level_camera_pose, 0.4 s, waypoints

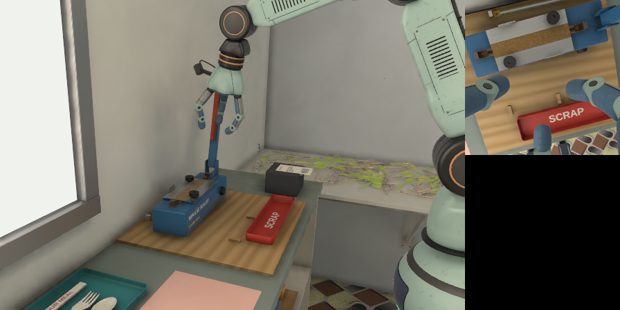R -32 182 950, -18 96 20, 88 7 46, 56, tips 0 -42 147, 28 16 147, -28 16 147. Base. Camera 456, 1 27 96, 100 -3 0
R492545487482596520588507546056t500500500i500500500m500500500 B500500500

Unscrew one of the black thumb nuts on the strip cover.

R477565483498600503597502523036t500512499i489494498m511494498
